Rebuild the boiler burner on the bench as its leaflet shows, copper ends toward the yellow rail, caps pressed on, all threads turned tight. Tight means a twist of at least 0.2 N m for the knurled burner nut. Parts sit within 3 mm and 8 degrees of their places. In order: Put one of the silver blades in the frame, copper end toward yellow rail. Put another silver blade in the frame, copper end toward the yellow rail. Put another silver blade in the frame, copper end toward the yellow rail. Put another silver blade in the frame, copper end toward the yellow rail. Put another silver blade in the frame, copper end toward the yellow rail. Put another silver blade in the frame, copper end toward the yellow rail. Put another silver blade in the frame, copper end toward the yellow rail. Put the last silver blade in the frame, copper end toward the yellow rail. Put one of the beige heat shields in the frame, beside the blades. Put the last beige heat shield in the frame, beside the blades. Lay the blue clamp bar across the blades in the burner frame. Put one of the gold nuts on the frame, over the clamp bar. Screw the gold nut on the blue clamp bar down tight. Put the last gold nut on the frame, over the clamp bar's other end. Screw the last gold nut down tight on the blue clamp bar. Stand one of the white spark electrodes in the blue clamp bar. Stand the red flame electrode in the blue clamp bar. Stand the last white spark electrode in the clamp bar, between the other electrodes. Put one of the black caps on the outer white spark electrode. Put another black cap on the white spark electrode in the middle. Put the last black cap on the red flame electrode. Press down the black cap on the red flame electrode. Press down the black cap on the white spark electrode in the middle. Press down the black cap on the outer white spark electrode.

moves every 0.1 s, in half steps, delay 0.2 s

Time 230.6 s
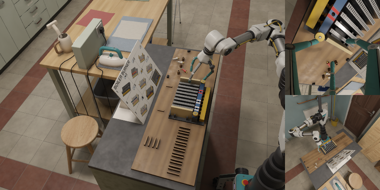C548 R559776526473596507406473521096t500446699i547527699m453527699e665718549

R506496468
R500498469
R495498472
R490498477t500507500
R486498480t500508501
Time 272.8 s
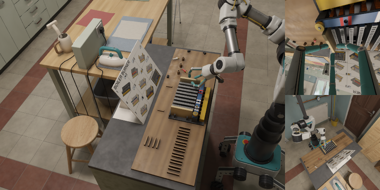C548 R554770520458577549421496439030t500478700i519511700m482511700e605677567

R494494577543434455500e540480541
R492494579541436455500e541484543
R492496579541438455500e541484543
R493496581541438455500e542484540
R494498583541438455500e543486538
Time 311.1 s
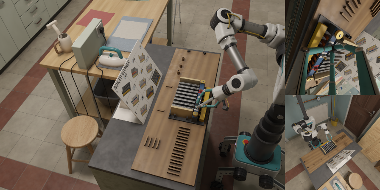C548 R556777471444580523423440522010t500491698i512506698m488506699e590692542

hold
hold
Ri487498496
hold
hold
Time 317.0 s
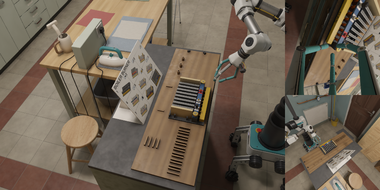C548 R588767514453588504419455537029t500479700i519511700m482510700e629692598

R495496626458522470500
R496498624460522468500
R494496624458524464500
R494498624460524462500
R494498624462524461500
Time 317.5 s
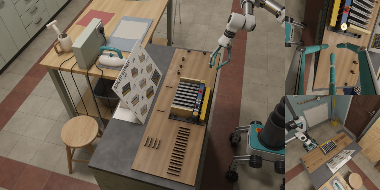C548 R588768541472594481420488559030t500479700i519511700m482510700e656704629

R494500624465522458500e561520530
R492500625467522457500
R492500625471522456500
R493502627473520456500
R495502626475518455500
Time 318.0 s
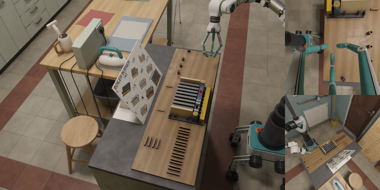C548 R588768570497590456436532570030t500479700i519511700m482510700e674711639

R495504628477516455500
R495510628480516458500
R494530618485514461500e441520475
R495554599488510464500e437526468
R496574566492508471500e435532469
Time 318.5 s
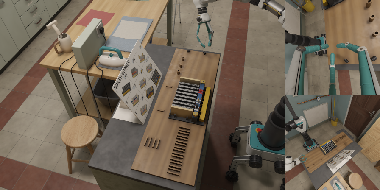C548 R588770597517578440460562568030t500479700i519511700m482510700e667715637

R497582534493506477500e446538470
R501570512
R502554501
R503530497
hold
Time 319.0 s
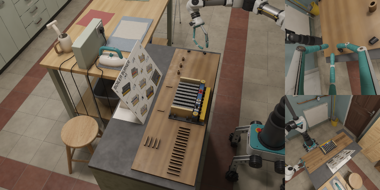C548 R588785605526571434473571566030t500479700i519511700m482510700e658721632

hold
R501498498
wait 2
R501512496
R501526496500498500500
R501538496
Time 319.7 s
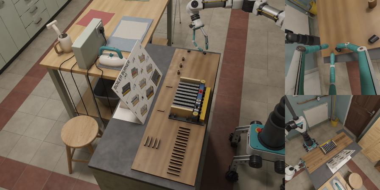C548 R587787605526571435473570566030t500479700i519511700m482510700e658722632

R501536496
R503524497
R503510497500500500500
hold
hold
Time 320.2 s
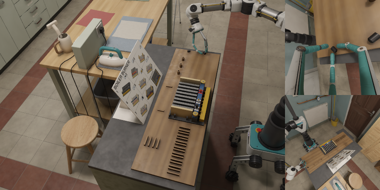C548 R587794605527571435473571566029t500479700i519510700m482510700e657725631

hold
Rt500506500i495498500m506497500
Rt500511500i490495500m510495500
Rt500503499i495498498m505497498
R501498498t500507497i490494496m510494496
Rt500507497i488494495m512494495
hold
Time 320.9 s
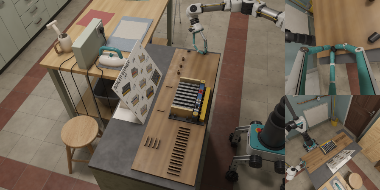C548 R587794605527571435473571565016t500486699i514507699m487506699e657725631

Rm512496496
Rt500503499i488496496
hold
hold
hold
hold
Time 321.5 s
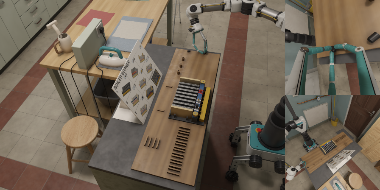C548 R587794605527571435473571565010t500491697i512505698m488504699e657725631

R501488498
R501474498
R503452495501500502500m513497496
R505428495502498506500
R502406485505496511500e522456512
R499390467507494519500i487497496e534448517
R492400436512492526500e538452518
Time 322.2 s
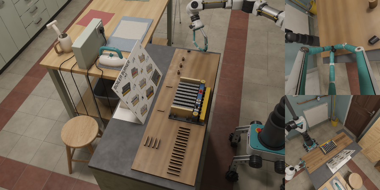C548 R587784605526572436470569566010t500491697i513505698m489504699e659721633

R487430404514492534500e537468519
R482462380517490537500e531478514
R479482369520488540500e524484510
R480488366522486541500e509488504
R480492366525484543500e502486499
